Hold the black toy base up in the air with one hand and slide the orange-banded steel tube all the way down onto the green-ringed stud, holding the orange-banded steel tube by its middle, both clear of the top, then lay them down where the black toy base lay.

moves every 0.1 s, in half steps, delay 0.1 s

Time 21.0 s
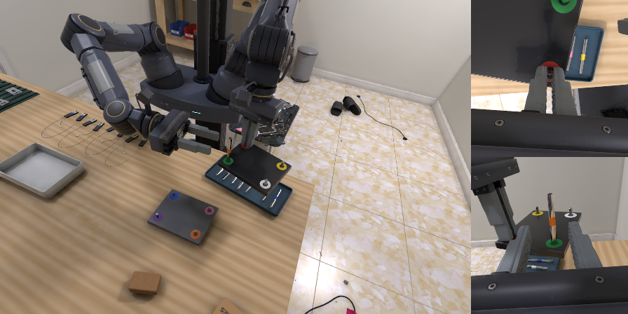C544 R491589356595500469469503405040e394565437 L516600362494599492415500552005e538521441

R430482524 L489518435497492499500
R442484521 L487526425497490499500
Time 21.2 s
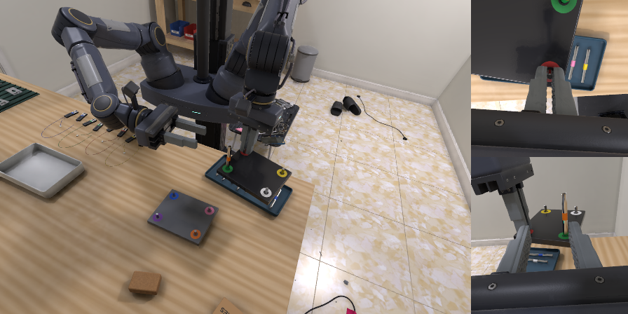C544 R484587358595500469469502405040e388563440 L515602355495599491413500550005e536525435

R457486517 L488532421497488499500
R476492510 L488542416496488501500
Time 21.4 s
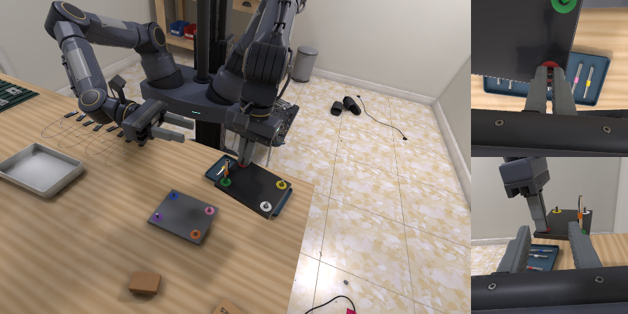C544 R480586360595500469469502405040e385561443 L514604349495599491412500547005e533530427

R491496506 L488548421496488500500
L491554428496490500500
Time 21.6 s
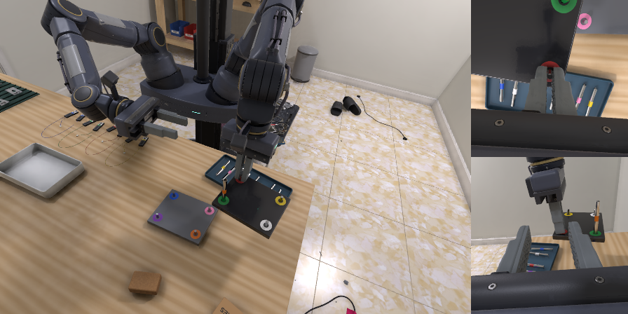C544 R478586360595500469469503405040e384561443 L513609340495599490410500543005e530537420

L489556435496492500500
L494556448496492500500
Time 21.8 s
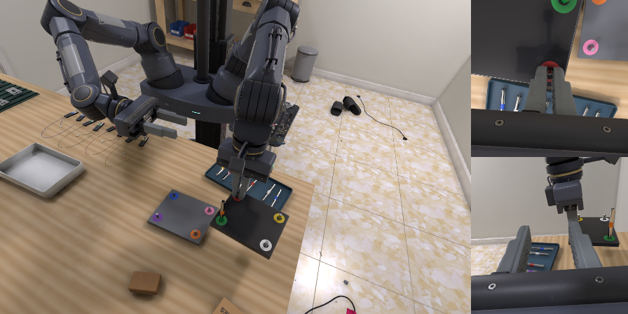C544 R478586360595500469469503405040e384561443 L512616332496599490408500540005e527544413

L496552463496494500500
L498546479
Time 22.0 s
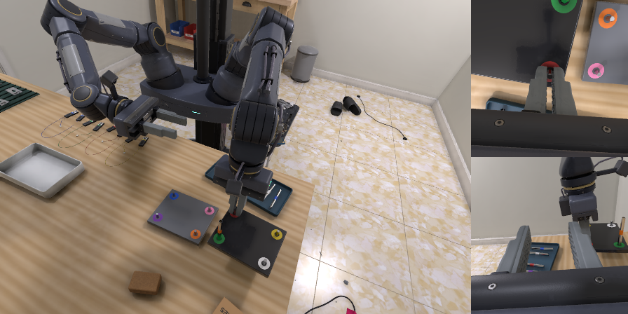C544 R478586360595500469469503405040e384561443 L511622327496599489407500537005e526549410

L498540490498498501500
L499532496
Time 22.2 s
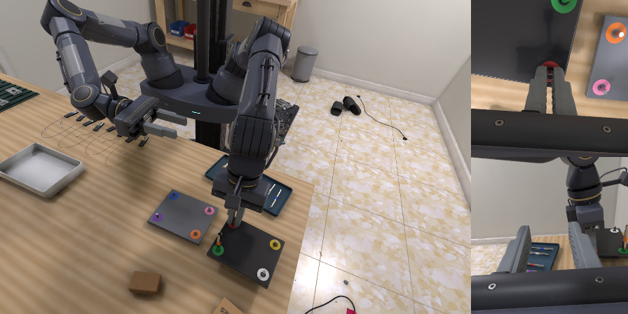C544 R478586360595500469469503405040e384561443 L511628325496599488407500536005e525552408

L498524501
L499514503
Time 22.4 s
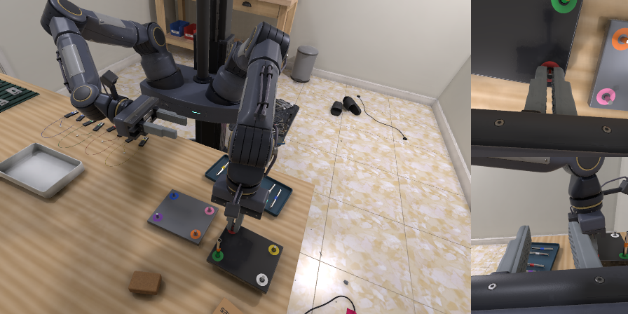C544 R478586360595500469469503405040e384561443 L511631324495599488407500536005e525553407

L501506502500500500520
L501502502
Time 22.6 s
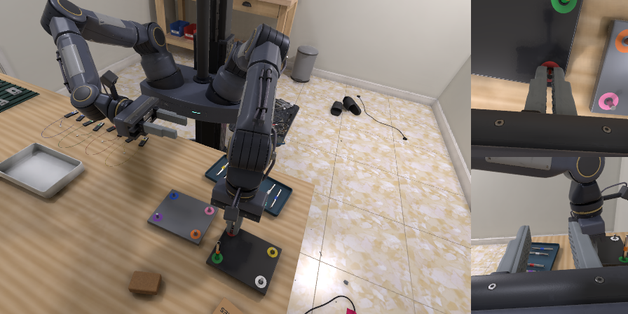C544 R478586360595500469469503405040e384561443 L511632324496599488407500536005e525554407

hold
hold
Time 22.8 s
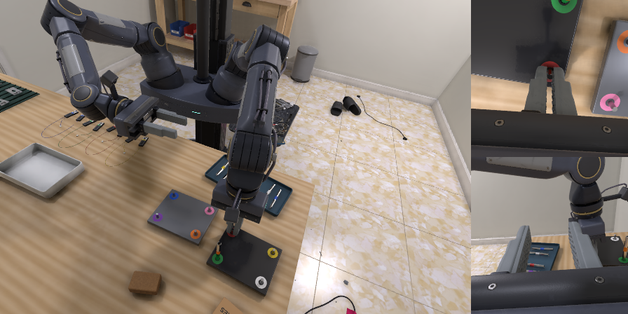C544 R478585361595500469469502405040e384561443 L511632324495599488407500536006e526554407

hold
hold
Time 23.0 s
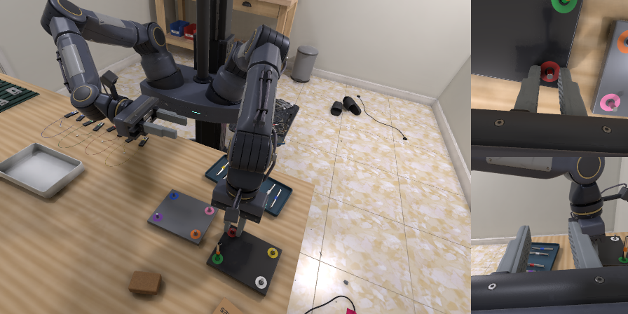C544 R478586360595500469469503405040e384561443 L511632324495599488407500536025e525554407

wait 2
L500486504
L500472504
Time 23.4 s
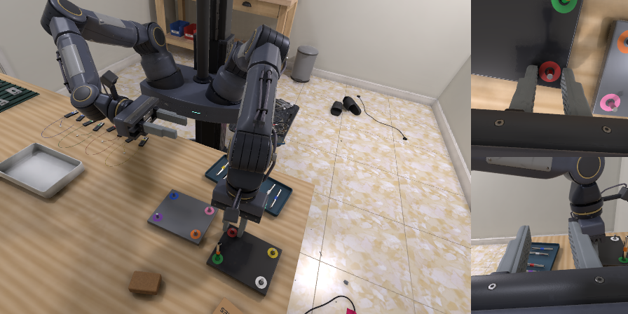C544 R478586360595500469469503405040e384561443 L511632324495599488407500536025e526554407

L498454505
L499444507499500498525
